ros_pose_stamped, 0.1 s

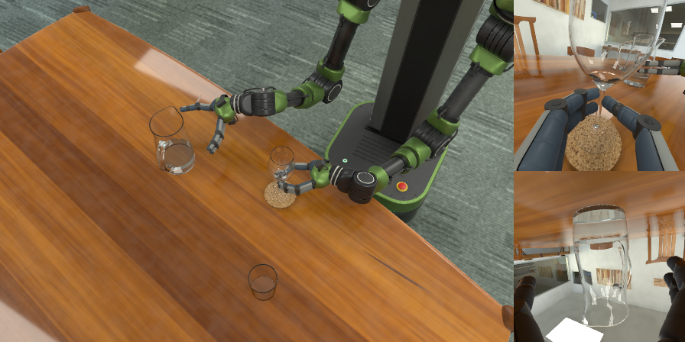R 657 -491 854, 86 -44 -26, 45 89 0, 126, tips 0 -95 133, 12 93 134, -12 93 134. L 672 -165 834, 64 -76 -9, -77 -64 4, 2, tips 0 12 145, 12 -7 146, -12 -8 146. Camera 1304 181 2092, -43 -29 -86, -51 86 -4
right_pose: {position: {x: 0.6571, y: -0.4909, z: 0.8535}, orientation: {x: 0.184, y: 0.773, z: -0.142, w: 0.591}}
right_gripper: {position: 0.1261}
right_thumb: {thumb_x: 0.0000, thumb_y: -0.0946, thumb_z: 0.1328}
right_index: {index_x: 0.0115, index_y: 0.0932, index_z: 0.1339}
right_middle: {middle_x: -0.0115, middle_y: 0.0932, middle_z: 0.1339}
left_pose: {position: {x: 0.6717, y: -0.1651, z: 0.8343}, orientation: {x: 0.674, y: -0.300, z: 0.606, w: 0.298}}
left_gripper: {position: 0.0021}
left_thumb: {thumb_x: 0.0000, thumb_y: 0.0116, thumb_z: 0.1445}
left_index: {index_x: 0.0115, index_y: -0.0071, index_z: 0.1462}
left_middle: {middle_x: -0.0115, middle_y: -0.0082, middle_z: 0.1461}

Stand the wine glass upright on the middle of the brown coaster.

right_pose: {position: {x: 0.6570, y: -0.4906, z: 0.8537}, orientation: {x: 0.184, y: 0.773, z: -0.142, w: 0.591}}
right_thumb: {thumb_x: 0.0000, thumb_y: -0.0946, thumb_z: 0.1329}
right_index: {index_x: 0.0115, index_y: 0.0928, index_z: 0.1337}
right_middle: {middle_x: -0.0115, middle_y: 0.0928, middle_z: 0.1337}
left_pose: {position: {x: 0.6715, y: -0.1641, z: 0.8297}, orientation: {x: 0.680, y: -0.303, z: 0.600, w: 0.295}}
left_gripper: {position: 0.0000}
left_thumb: {thumb_x: 0.0000, thumb_y: -0.0016, thumb_z: 0.1385}
left_index: {index_x: 0.0115, index_y: 0.0041, index_z: 0.1414}
left_middle: {middle_x: -0.0115, middle_y: 0.0031, middle_z: 0.1413}
